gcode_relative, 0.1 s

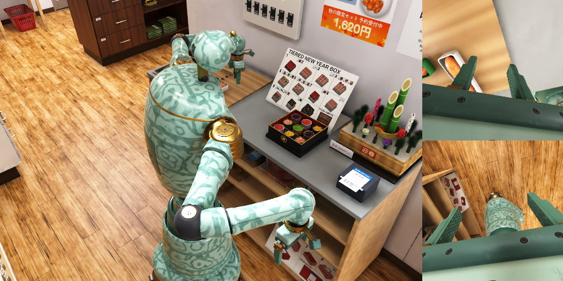R 165 -548 159, 1 0 -100, -94 -34 -1, 110. L 427 494 124, 0 -1 -100, -18 -98 1, 52. Base. Camera -238 -1050 1112, 24 73 -65, 94 -34 -4

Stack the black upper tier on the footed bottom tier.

T2 G91 G1 X-3.6 Y20.0 Z-0.1 A-0.2 B-0.2 C4.0 S51.6
